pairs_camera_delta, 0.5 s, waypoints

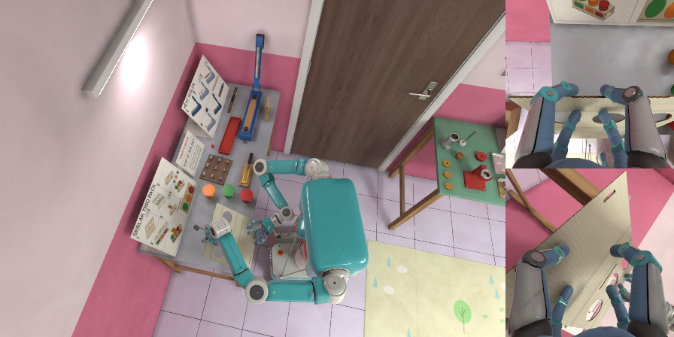R -1 347 1613, -85 52 7, -33 -42 -85, 76, tips 0 -45 123, 44 0 123, 0 45 123, -45 0 123. L -199 327 1473, -29 37 88, -53 -83 17, 42, tips 0 28 124, 29 0 124, 0 -27 124, -27 0 124. Base. Camera 1625, 1 -46 -89

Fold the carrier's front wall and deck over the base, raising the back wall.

R: position x=-4 y=+0 z=+3 rotation rx=+0.2 ry=-0.1 rz=+0.3 grip=+3 thumb thumb_x=+0 thumb_y=-2 thumb_z=+0 index index_x=+0 index_y=+0 index_z=+0 middle middle_x=+0 middle_y=+0 middle_z=+1 ring ring_x=-8 ring_y=+0 ring_z=+1 | L: position x=+6 y=+1 z=-1 rotation rx=+0.0 ry=-1.1 rz=+1.0 grip=-17 thumb thumb_x=+0 thumb_y=+0 thumb_z=-1 index index_x=+1 index_y=+0 index_z=+0 middle middle_x=+0 middle_y=+10 middle_z=-1 ring ring_x=+10 ring_y=+0 ring_z=-1 | base forward=+0 left=+0 turn_left=+0.0
